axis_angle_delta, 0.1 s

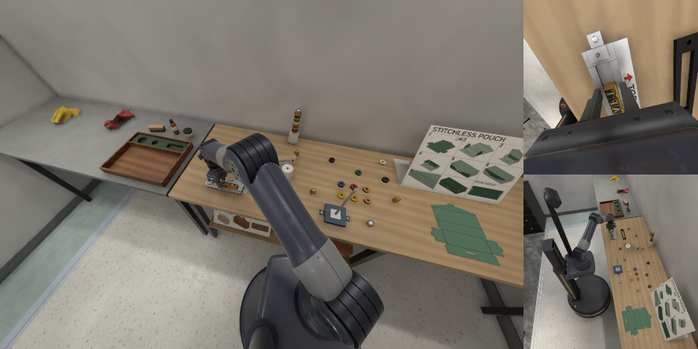R 432 478 41, 0 0 -100, 100 -2 0, 34. Base. Camera 13 173 745, 58 14 -80, 24 -97 0

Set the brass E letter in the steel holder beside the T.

position: 0.5 -0.9 2.7; rotation: -0.01 0.01 -1.00 2.6; gripper: 4.0
base: 0.0 0.0 0.0
